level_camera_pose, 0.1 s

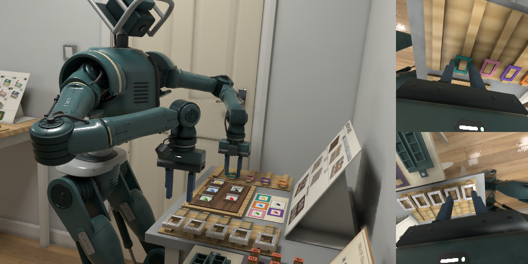R -24 372 910, -1 100 -1, -96 0 29, 43. L 157 456 1362, 0 100 0, 95 0 -30, 33. Base. Camera 1282, 1 22 98, 100 -6 0
R494593478499600499404500529043 L539614591500600500595500470033 B500500500

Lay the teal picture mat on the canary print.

L539610590500600500595500470027
